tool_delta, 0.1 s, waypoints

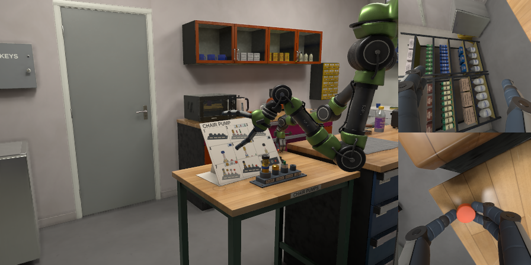R 564 517 1994, 0 100 0, 18 0 -98, 22, tips 0 -20 143, 12 20 146, -12 20 146. L 129 209 1140, -92 34 19, 33 94 -6, 126, tips 0 75 145, 12 -74 147, -12 -74 147. Base. Camera 537, 0 19 98, 100 2 0

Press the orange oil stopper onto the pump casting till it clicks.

R500501495500500499486t500523489i500480493m500479492 L499500500499500500500 B500500500
